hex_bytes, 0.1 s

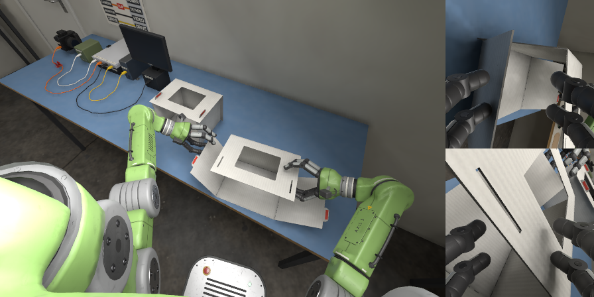R 226 583 295, -79 46 42, -7 -73 68, 62, tips 18 -39 147, 18 39 147, -18 39 146, -18 -39 147. L -58 604 454, 85 52 -5, 52 -86 -3, 57, tips 18 36 147, 18 -36 146, -18 -36 147, -18 36 147. Base. Camera 756, 0 81 58, 100 0 0

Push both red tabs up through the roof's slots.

8008008008008008008128008008008008008008008008008008008007CC8A78617BA7DE81D8CE800800800800800800800800800800800800800800800
